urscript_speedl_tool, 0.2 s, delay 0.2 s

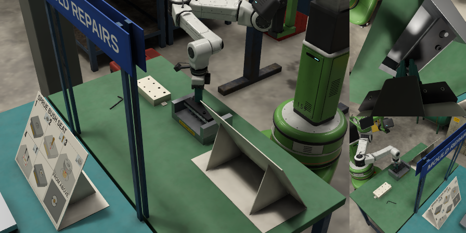R 70 1136 1588, 0 100 0, -13 0 -99, 11. Base. Camera 2103, -2 61 79, 100 3 0

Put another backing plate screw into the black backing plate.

speedl(in_tool([0.000, 0.001, -0.004, 0.02, -0.03, 2.02]), a=5)
rq_move(255)
set_base([0.000, 0.000, 0.00])
